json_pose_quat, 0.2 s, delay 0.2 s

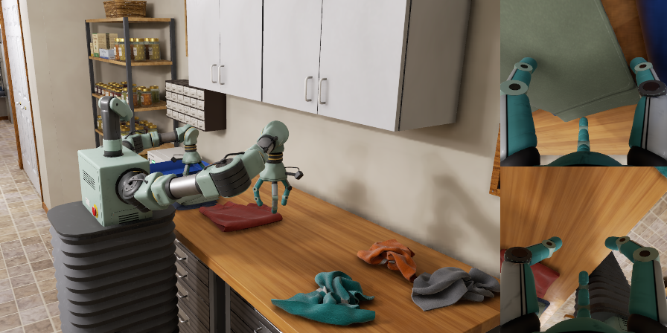R 421 -407 210, 0 0 -100, -100 0 0, 74, tips 0 -45 146, 39 22 146, -39 22 147. L 545 430 44, 0 -15 -99, 0 99 -15, 142, tips 0 82 147, 71 -41 146, -71 -41 146. Base. Camera -453 -1593 765, 53 80 -28, 84 -55 1
{"right": {"position": [0.421, -0.407, 0.210], "rotation": [0.002, -0.707, 0.707, 0.000], "gripper": 0.074, "thumb": [0.000, -0.045, 0.146], "index": [0.039, 0.022, 0.146], "middle": [-0.039, 0.022, 0.147]}, "left": {"position": [0.545, 0.430, 0.044], "rotation": [0.001, 0.000, 0.997, -0.076], "gripper": 0.142, "thumb": [0.000, 0.082, 0.147], "index": [0.071, -0.041, 0.146], "middle": [-0.071, -0.041, 0.146]}, "base": [0.000, 0.000, 0.000]}

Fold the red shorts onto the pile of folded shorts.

{"right": {"rotation": [0.002, -0.707, 0.707, 0.001]}, "left": {"position": [0.545, 0.423, 0.044], "thumb": [0.000, 0.082, 0.148]}}
